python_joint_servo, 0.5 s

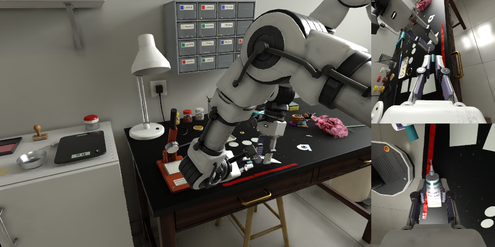R joints 137 -5 115 48 -24 -108, 514 -172 57, 7 25 -96, 92 -39 -3, 28. L joints 118 -17 93 89 -77 158, 528 -64 86, -17 -92 -35, -63 37 -68, 10. Torso joints 530. Camera 310 498 467, 57 -73 -39, -80 -60 -4
right.servo_j([2.400, -0.079, 2.009, 0.832, -0.422, -1.886])
right.gripper.move(0.028)
left.servo_j([2.065, -0.291, 1.630, 1.550, -1.338, 2.763])
left.gripper.move(0.010)
torso.move(0.530)

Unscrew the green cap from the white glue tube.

right.servo_j([2.406, 0.004, 2.036, 0.627, -0.326, -1.384])
right.gripper.move(0.024)
left.gripper.move(0.007)
